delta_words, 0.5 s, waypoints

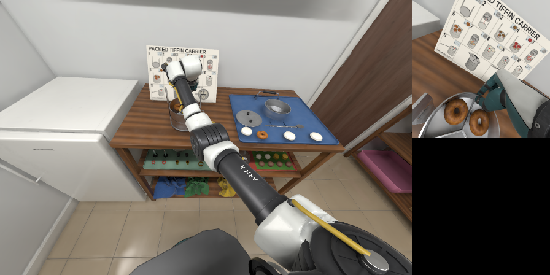R -86 398 653, -12 99 -1, -3 0 100, 0, tips 15 39 124, 17 51 126, 6 45 63, -10 42 56, -22 42 51. Base. Head -25 40. Camera 507, 4 74 68, 100 -6 0

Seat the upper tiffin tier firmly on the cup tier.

R left 1 down 3t502515494i502488495m500500500r500500500l501499501 B500500500
